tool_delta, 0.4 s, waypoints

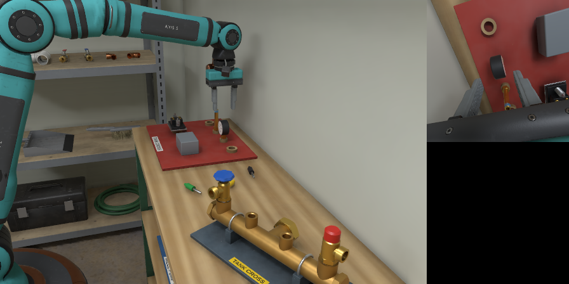R 35 357 1160, 1 100 0, -97 1 -26, 50. Camera 494, 0 39 92, 100 0 0

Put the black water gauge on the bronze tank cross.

R496500574499500497500
